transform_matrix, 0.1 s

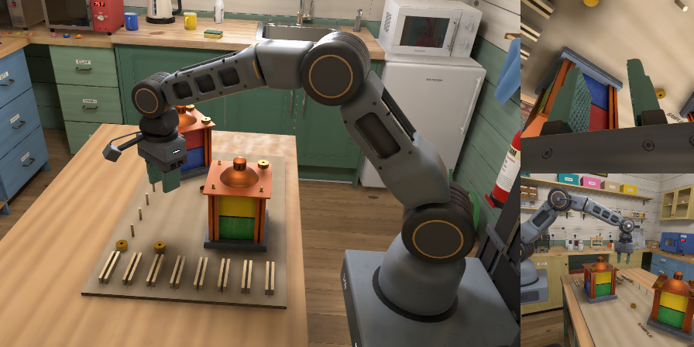R 569 -151 166, -1 0 -100, 76 -65 -1, 37. Base. Camera 363 598 649, 1 -86 -52, -100 -4 5
matrix: 0.647 0.763 -0.009 0.569 0.763 -0.647 0.005 -0.151 -0.003 -0.010 -1.000 0.166; gripper: 0.037
base: 0.000 0.000 0.000

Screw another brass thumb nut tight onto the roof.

matrix: 0.453 0.891 -0.001 0.600 0.891 -0.453 0.000 -0.138 0.000 -0.001 -1.000 0.128
